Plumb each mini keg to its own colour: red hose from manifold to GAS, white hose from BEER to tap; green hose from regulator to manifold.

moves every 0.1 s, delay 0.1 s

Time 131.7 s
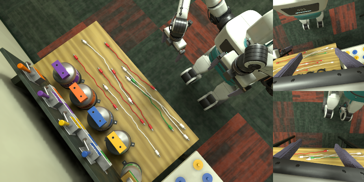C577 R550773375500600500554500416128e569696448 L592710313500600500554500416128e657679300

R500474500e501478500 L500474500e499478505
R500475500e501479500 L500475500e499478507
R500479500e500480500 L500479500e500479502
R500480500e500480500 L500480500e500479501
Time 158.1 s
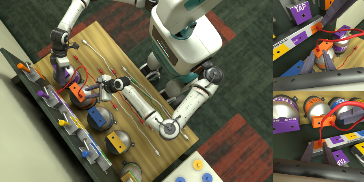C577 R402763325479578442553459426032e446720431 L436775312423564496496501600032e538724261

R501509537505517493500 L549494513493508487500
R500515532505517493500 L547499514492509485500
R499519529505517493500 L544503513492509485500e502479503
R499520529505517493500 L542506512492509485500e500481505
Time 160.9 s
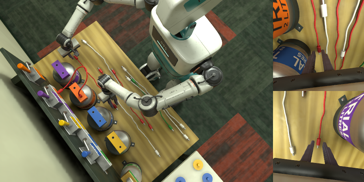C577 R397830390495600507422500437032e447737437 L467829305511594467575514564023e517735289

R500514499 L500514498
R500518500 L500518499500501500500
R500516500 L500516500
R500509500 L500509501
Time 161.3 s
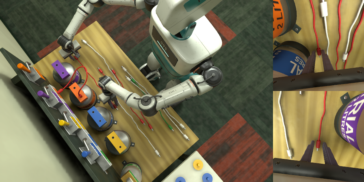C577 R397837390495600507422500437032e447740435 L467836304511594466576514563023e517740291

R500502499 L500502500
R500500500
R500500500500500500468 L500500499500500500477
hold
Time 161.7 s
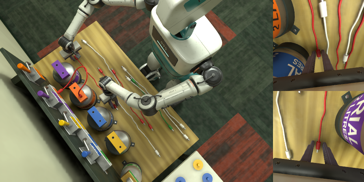C577 R397838389495600507422500437032e447740435 L467836304511594466576514563023e517740291

L500500500
hold
hold
hold
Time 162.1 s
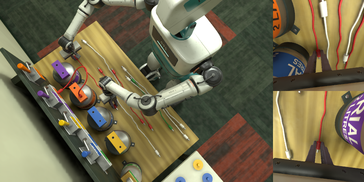C577 R397838389495600507422500437015e447740435 L467836304511594466576514563016e517740291

hold
hold
R503494501e501492506 L502494503
R507485502499500500500e501487513 L504486506
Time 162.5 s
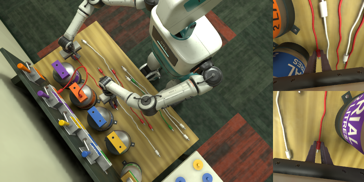C577 R397837389495600507422500437015e447740435 L467836304511594466576514563016e517740291

R513472501496501499500 L506473507500503502500
R517463499492504498500 L508463507501507503500
R517461494488506497500 L507460502501511505500
R515465490485507496500 L506462497501514507500
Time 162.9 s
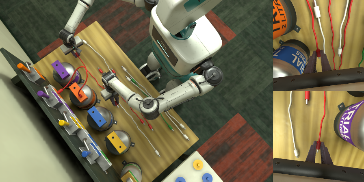C577 R403824389496600498420495441015e449734445 L470823307504594466580517557016e518731286

R512470488483507495500 L504467493501516508500
R510473487483508495500 L503471492501516508500e520472475
R509475486483508496500 L502472492501516508500
R508475486483508496500 L503473491500516508500
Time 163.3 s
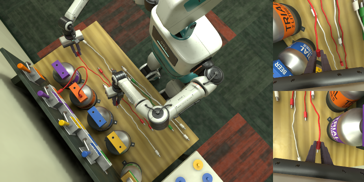C577 R408811384500597474413487453015e454731457 L472809304484594469589528537016e526718274

R508475487483508496500 L503473491500516508500
R508474487483508496500 L502473491501516508500
R508474487483508496500 L501474491501517508500
R507474486483508496500 L500474492501517508500
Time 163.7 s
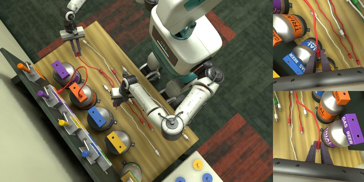C577 R412798377501585447406482470015e461730469 L473795300462590478591541511016e543709260

R505476487483507496500 L496474493501516508500
R502477487483507497500 L492475494500516508500
R499479487483508497500 L487476494500516508500
R497480487483508496500 L483478495501516509500
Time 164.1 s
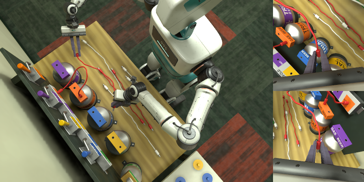C577 R413788372497569427403481486015e466730475 L470784297447584489585552489016e556706253

R495482487483508496500 L479479496501516509500
R492483487482508497500 L475479496501516508500e514499495
R489485487482508497500 L470480498501516508500e506499498
R486486488483508496500 L466482499501516509500
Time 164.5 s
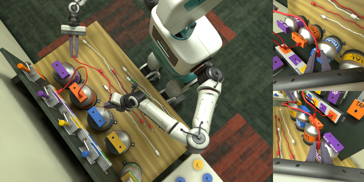C577 R410780366491547412401485502015e468732477 L459775296436577505573562470016e562707250

R485488487483508496500 L462483499501517509500
R484488485483508497500 L459484499501517509500
R482489482483508497500 L455488501500516509500
R481492478484508496500e491519486 L452493502500515509500
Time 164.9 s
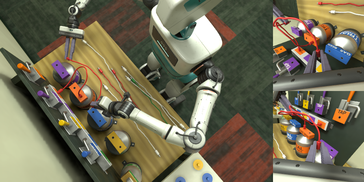C577 R404776360483528405401492515015e467735476 L443768295431569521557570457016e559709251

R480498470487507497500e486521478 L454502504500512507500
R482502464490505498500 L459511506500507504500
R488503470 L471514506500503502500
R494504481498501499500 L484511505499501501500
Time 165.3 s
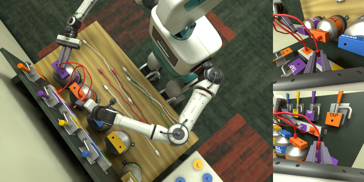C577 R396775347476512404403500524015e461745466 L424770297430563532544574450016e546720256

R498501491 L494506503
hold
hold
hold
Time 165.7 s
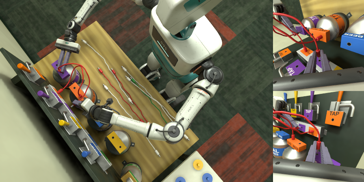C577 R395776343476511404403501525015e459748462 L421773298429563532543574449016e542723258

L500500500
hold
R500501500 L498500499
R500504500 L496499497
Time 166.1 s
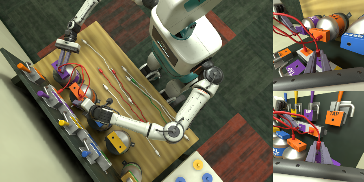C577 R395776343476511404403501524015e459748462 L421773298429563532543574449016e541723258

R500506500 L494499496
R500507500 L494500496
R500509500501500500500 L494500494500499501500
R501513500502500500500 L492499492
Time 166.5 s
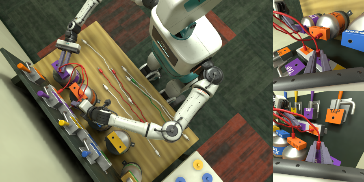C577 R395779343476511404403500524015e459749462 L419772296429563532543574449016e540724260

R501518501502500499500 L489498487499498501500
R502527503503500498500 L484498478499496502500
R503530504504500497500 L482497474498495502500
R503536504 L482496471498494503500
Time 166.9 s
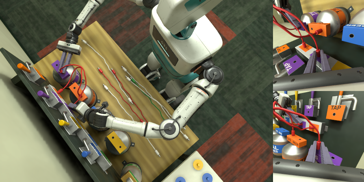C577 R395783343475510404403500525016e460753460 L416772294430564533544574449016e537726262

R504535504508500496500 L480496469497491505500
R504536504511500495500 L480496469496490506500
R504536504512499495500 L479496469495489507500
R504536503513499494500 L479496470495488508500
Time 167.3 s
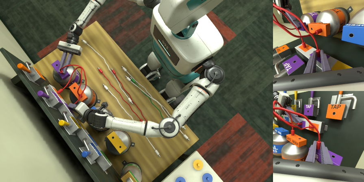C577 R395783343475511404403500526016e460753460 L416772293429563531544574449016e536726262

R503530502510499495500 L483497476496491506500
R502518501505499497500 L491499487499497503500
R501508500502499499500 L496500495500500501500
R500498499499499501500 L500501501501502499500
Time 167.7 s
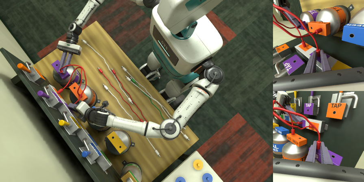C577 R395783344475513404403500525015e459751460 L416772293428562530543575449016e538725261

R499494499497499501500 L502501504501503498500
R499494498
L502501504
hold
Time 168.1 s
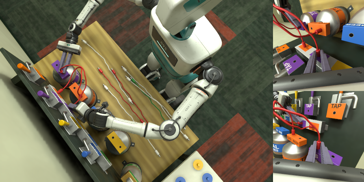C577 R395783344476512404403500524015e460752461 L416772293429563531543574449016e538726261

hold
R499494498498500501516 L502501505501502499516
hold
hold
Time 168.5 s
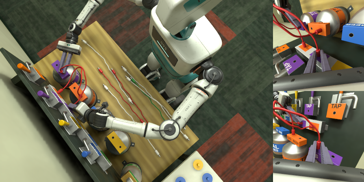C577 R395783344476511404403500524015e460752461 L416772293429563532543574449017e538726261

hold
L501500500500500500500
R501501500 L500501499
R501501504 L502498498
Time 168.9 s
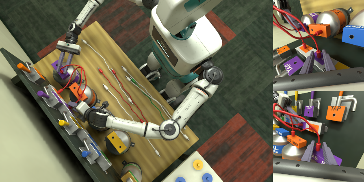C577 R395781343476510403403500524031e460752461 L416772294430563533543574449032e538726261

R503499511 L507494497e507492495
R507498522501500500500e507489517 L517487493
R510497535503500500500e512479527 L528481488
R514497539507498501500e514474529 L537481485500498499500
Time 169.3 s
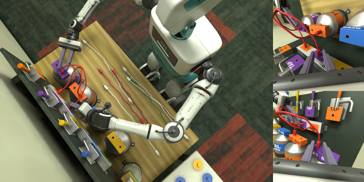C577 R397781350476511404403500524031e462750465 L421768292430563533543574449032e542723258

R517498536513496503500 L545487483499496497500
R516500529517495503500 L549494483499496496500
R514502521518495502500 L551500483499495496500
R513503514518495502500 L551505483499494495500
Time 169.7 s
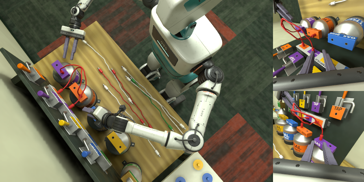C577 R403780365480530407402492518031e468737476 L442763285430566528549572451032e559716249

R512503512518495503500 L552508484499494495500
R511504511518495503500 L552510485499493495500
R510504511518495503500 L551512485499493494500
R510503511519496503500 L551512485499493494500
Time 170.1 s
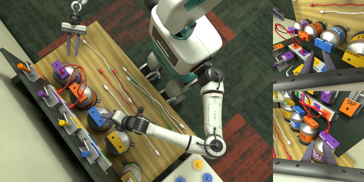C577 R409782370485553417402483508031e470731479 L464767278432571519558568455032e580714245

R510503512519496503500 L552513485498492494500
R510502512518495503500 L551514485498491494500
R510502512518495503500 L551517486498490492500
R510503512518496503500 L547520488498488491500
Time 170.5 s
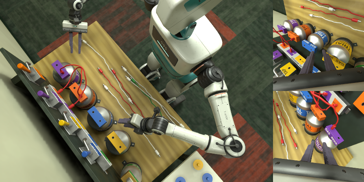C577 R414783376487576436403478494031e469728479 L490773271438578507571560463032e604719246

R511502512518496503500 L541523490497486490500
R512503510518495503500 L534524492497485489500
R514506507519495502500 L526524495497484489500e493495499
R516509504519495502500 L519524498497484490500
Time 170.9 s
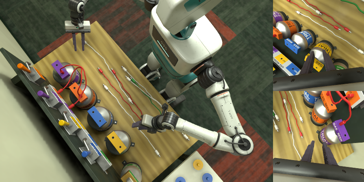C577 R419784381486590458405477481031e465727475 L505784268450586491585548479032e609720247

R518512502518495503500e485496482 L514523500496485490500
R521515499518496503500e484495477 L513524501497485489500
R524517496518496503500 L512524501497484490500
R526520492518495503491 L512524501497484490500
